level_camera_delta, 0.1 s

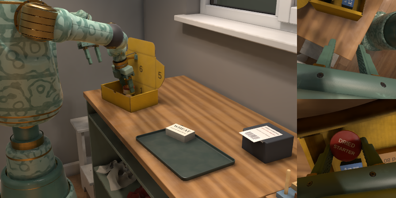R -112 562 1640, 19 97 16, 62 1 -79, 54. L -269 444 1716, 27 91 -33, -77 0 -64, 43. Base. Camera 605, -1 35 94, 100 3 0

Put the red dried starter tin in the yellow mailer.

R500519499501500500515 L500500500 B500500500
